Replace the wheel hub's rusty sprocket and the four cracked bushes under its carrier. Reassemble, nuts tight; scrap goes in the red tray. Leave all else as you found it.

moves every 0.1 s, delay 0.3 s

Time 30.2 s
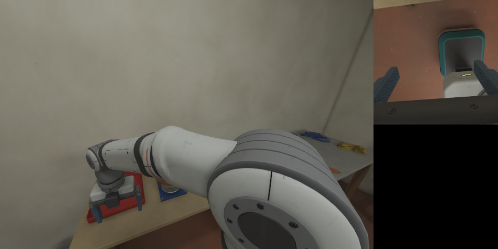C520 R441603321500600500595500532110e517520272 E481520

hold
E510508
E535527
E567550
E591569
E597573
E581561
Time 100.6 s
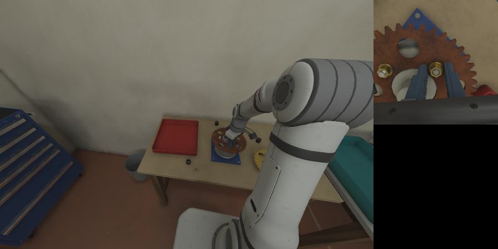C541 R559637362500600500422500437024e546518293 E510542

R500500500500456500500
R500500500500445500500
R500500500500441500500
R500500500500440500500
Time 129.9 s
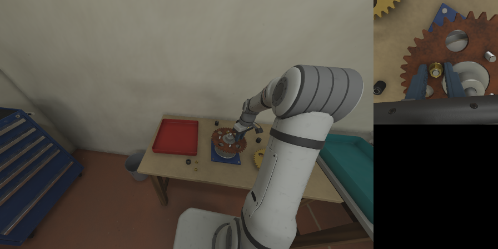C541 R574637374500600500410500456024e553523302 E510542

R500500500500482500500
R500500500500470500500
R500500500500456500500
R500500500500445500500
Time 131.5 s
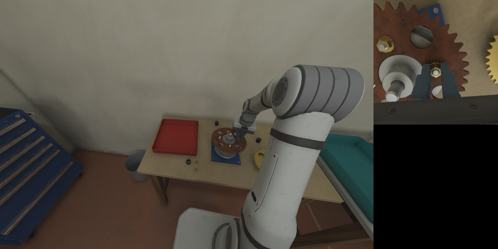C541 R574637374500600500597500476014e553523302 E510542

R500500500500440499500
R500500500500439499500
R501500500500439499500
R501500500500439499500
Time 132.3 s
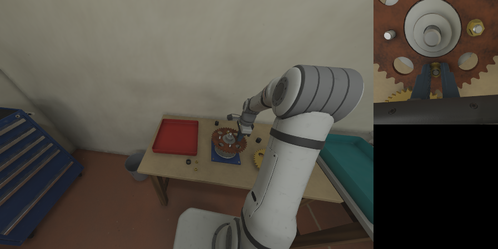C541 R574637374499600500513500599014e553523302 E510542

R501500500500464499500
R500501500501486500500
hold
hold
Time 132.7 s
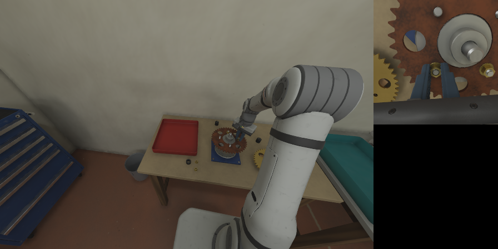C541 R574637374500600500425500566014e553523302 E510542

R500500500500501500510
hold
R500500500500503499500
R500500500500508500500
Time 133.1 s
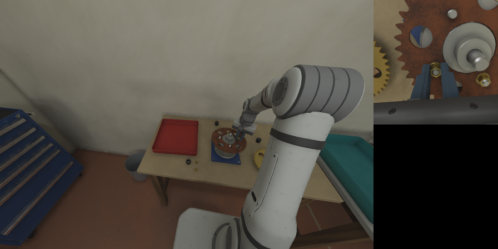C541 R574637374500600500417500556014e553523302 E510542

R500500500500518500500
R501500500500530500500
R500500500500544500500
R500500500500555500500
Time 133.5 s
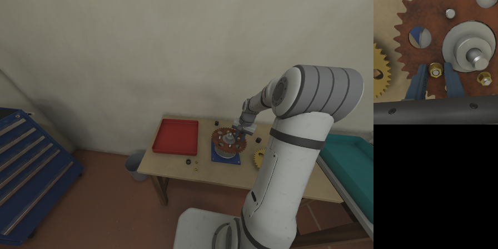C541 R574637374500600500420500560024e553523302 E510542

R500500500500559500500
R500499500500560500500
R500499500501561500500
R500500500501561500500
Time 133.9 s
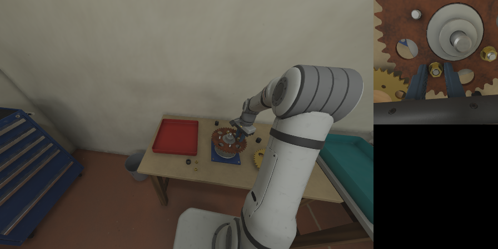C541 R574637374500600500469500595024e553523302 E510542

R500500500500560500500
R500500500500560501500
R500500500500561501500
R500500499500561500500
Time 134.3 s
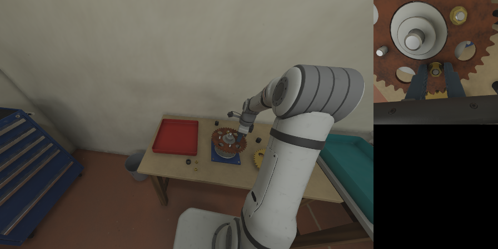C541 R574637374500600500555500584024e553523302 E510542

R500500500500561500500
R500500500500560500500
R500499500500560500500
R500499500500561500500
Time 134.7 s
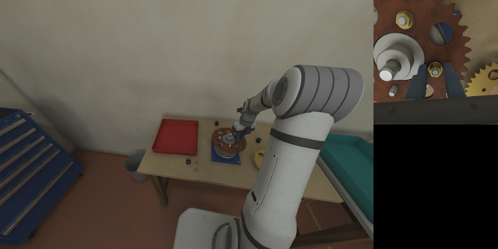C541 R574637374500600500600500510024e553523302 E510542

R500500500500561501500
R500500500501561501500
R500500500500561500500
R499500499500560500500
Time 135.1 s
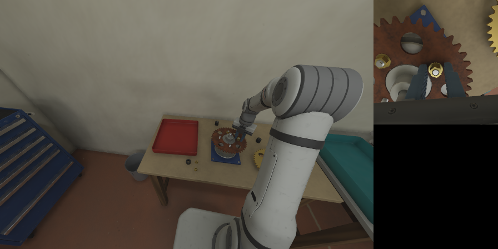C541 R574637374500600500577500437024e553523302 E510542

R500500500500560500500
R500500500500561500500
R500500500500561500500
R500500500501556500500
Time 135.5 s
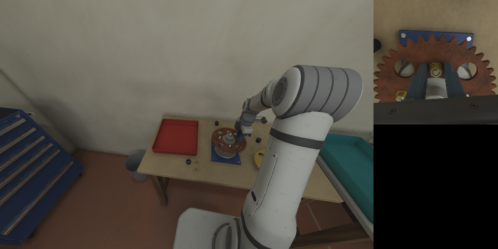C541 R574637374500600500498500400024e553523302 E510542

R500499500501536500500
hold
R500500500500502500500
hold
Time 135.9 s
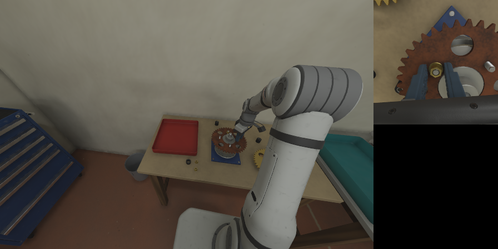C541 R574637374500600500421500438024e553523302 E510542

R500500500500500500476
R500500500500499500500
hold
R500499500500497500500
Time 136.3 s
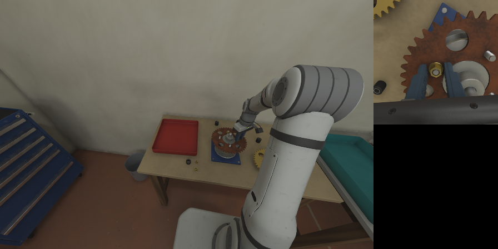C541 R574637374500600500410500456024e553523302 E510542

R500499500500493500500
R500500500500482500500
R500501500500470500500
R500501500500456500500
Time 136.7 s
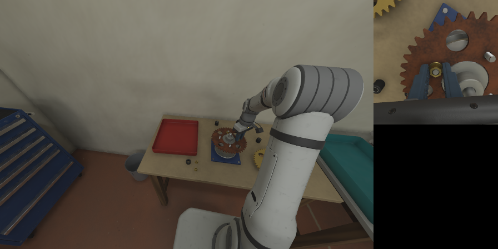C541 R574637374500600500412500453014e553523302 E510542

R500501500500445500500
R500501500500440499500
R501501500500439499500
R501501500500439500500
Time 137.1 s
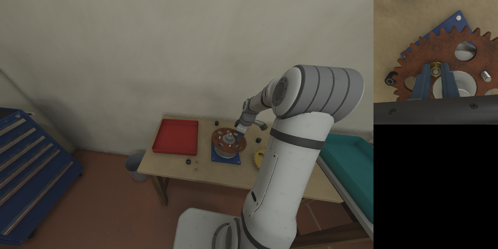C541 R574637374500600500446500416014e553523302 E510542

R501501500499439500500
R501501500500439499500
R501501500500439499500
R500501500500439499500
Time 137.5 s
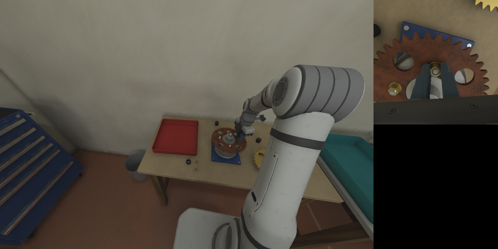C541 R574637374499600500531500405014e553523302 E510542

R500501500500439499500
R500501500500439499500
R500501500500438499500
R500501500500438499500
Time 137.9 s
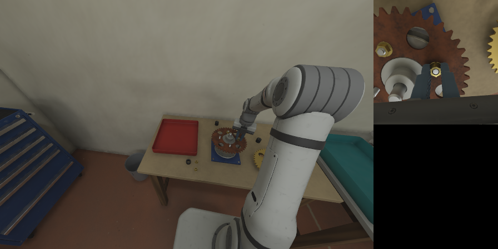C541 R574637374500600500594500465014e553523302 E510542

R500501500500439499500
R500501500500439499500
R500501500500439499500
R500501500500439499500
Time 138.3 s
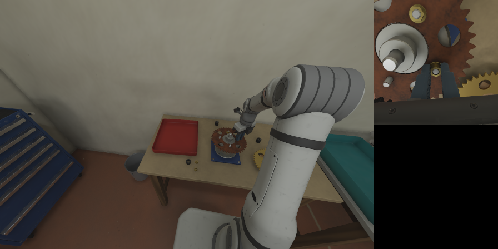C541 R574637374500600500585500552014e553523302 E510542

R500501500500439499500
R500501500500439499500
R500501500500439500500
R500501500499439500500
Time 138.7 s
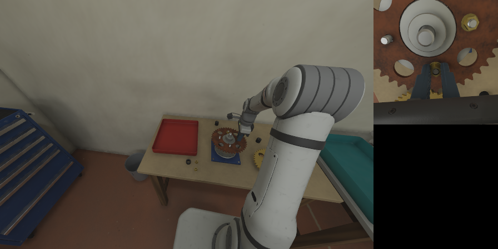C541 R574637374500600500524500597014e553523302 E510542

R500501500500443499500
R500501500500464499500
R500501500500486500500
hold
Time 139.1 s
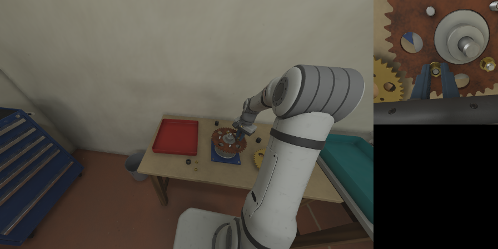C541 R574637374500600500431500573014e553523302 E510542

hold
R500501500500501500510
hold
R500501500500503500500
R500500499500507500500
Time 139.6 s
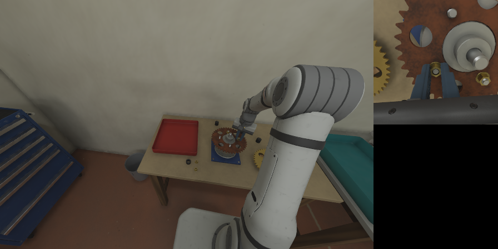C541 R574637374500600500417500556014e553523302 E510542

R500500499500518500500
R500499500500530500500
R500500500500544500500
R500500500500555500500
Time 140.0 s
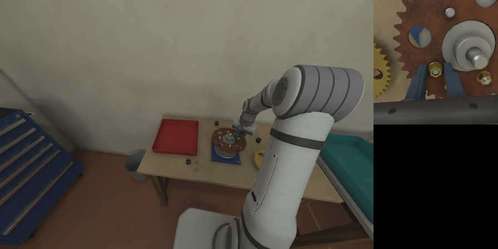C541 R574637374500600500420500560024e553523302 E510542

R500500500500560500500
R500500500500560500500
R500500500500560500500
R500499500500561500500
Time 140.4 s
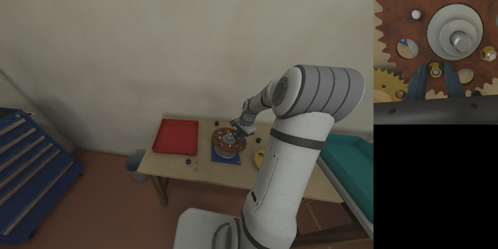C541 R574637374500600500459500591024e553523302 E510542

R500499500500561500500
R500500500500560500500
R500500500501560500500
R500500500501561500500
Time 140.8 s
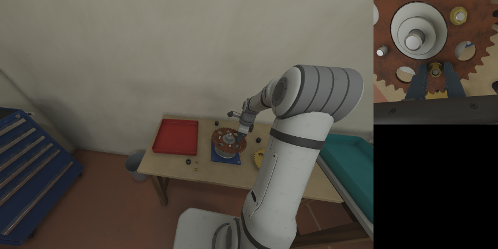C541 R574637374500600500545500589024e553523302 E510542

R500500499500561501500
R500500500500561501500
R500500500500561500500
R500500500500560500500
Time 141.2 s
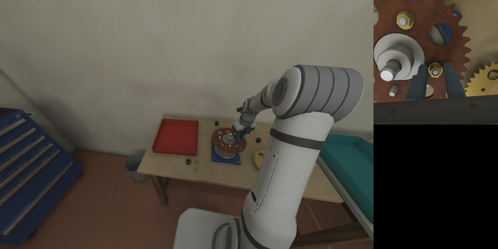C541 R574637374501600500600499510024e553523302 E510542

R500500499500560500500
R500500500501561500500
R500499500501561500500
R500499500500560501500
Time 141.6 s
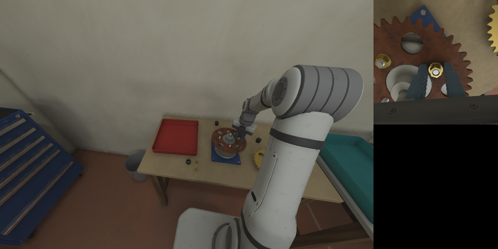C541 R574637374500600500570500428024e553523302 E510542

R500500500500560501500
R500500500500561500500
R500500499500561500500
R500499500500557500500
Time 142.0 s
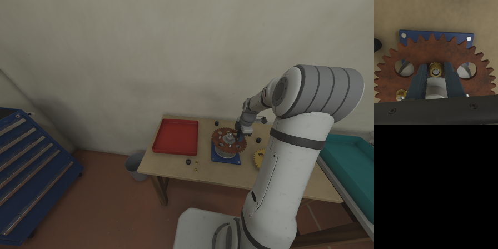C541 R574637374500600500499500400024e553523302 E510542

R500500500500536500500
hold
hold
hold
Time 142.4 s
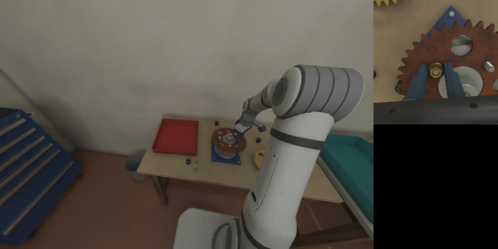C541 R575637374500600500421500438024e553523302 E510542

R500499500500500500476
R500499500500499500500
R500500500500497500500
R500501500500493500500
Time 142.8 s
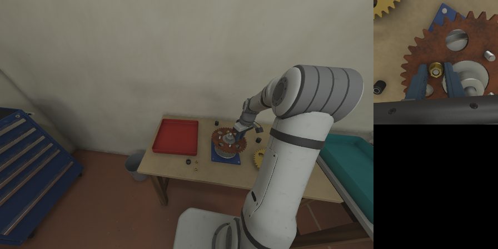C541 R574637374500600500410500456024e553523302 E510542

R500500500500482500500
R500500500500470500500
R500499500500456500500
R500499500500445500500
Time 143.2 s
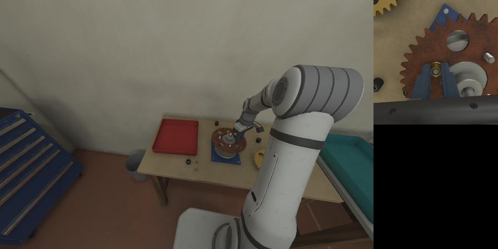C541 R574637374500600500414500449014e553523302 E510542

R500499500500441500500
R500499500500440500500
R500499500500439500500
R500499500500439500500
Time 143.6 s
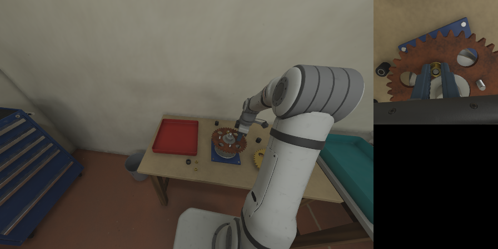C541 R574637374500600500466500406014e553523302 E510542

R500499500500440500500
R500499500500440499500
R500499500500439499500
R500499500500439500500
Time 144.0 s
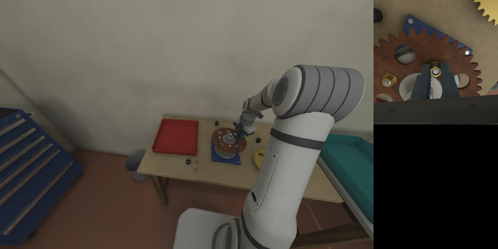C541 R574636374500600500552500415014e553523302 E510542

R500499500500439500500
R500499500500439500500
R500500500500439500500
R500500500500440499500
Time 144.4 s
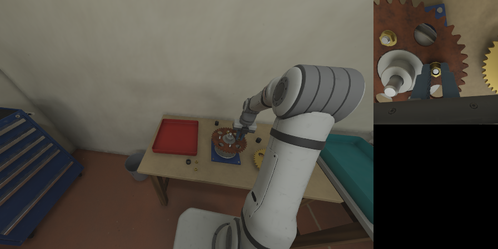C541 R574636374500600500599500487014e553523302 E510542

R500499500500440499500
R500500500500439500500
R500500500500439500500
R500500500500439500500
